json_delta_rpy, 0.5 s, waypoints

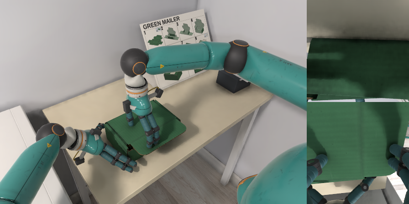R 500 34 101, -8 0 -100, -100 1 8, 96, tips 0 -57 145, 12 56 147, -12 56 146. L 553 86 27, -7 -76 -64, 100 -8 0, 126, tips 0 102 125, 12 -102 128, -12 -102 129. Base. Camera 108 308 617, 60 -49 -64, -62 -78 2

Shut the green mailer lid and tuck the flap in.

{"right": {"position": {"x": 0.1, "y": 0.0, "z": -0.1}, "rotation": {"roll": 0.0, "pitch": -0.1, "yaw": 0.0}, "thumb": {"thumb_x": 0.0, "thumb_y": -0.1, "thumb_z": -0.1}, "index": {"index_x": 0.0, "index_y": 0.0, "index_z": -0.8}, "middle": {"middle_x": 0.0, "middle_y": -0.3, "middle_z": -0.2}}, "left": {"position": {"x": 0.1, "y": 0.3, "z": 0.1}, "thumb": {"thumb_x": 0.0, "thumb_y": -17.2, "thumb_z": 13.5}, "index": {"index_x": 0.0, "index_y": 19.0, "index_z": 12.4}, "middle": {"middle_x": 0.0, "middle_y": 18.5, "middle_z": 12.1}}}
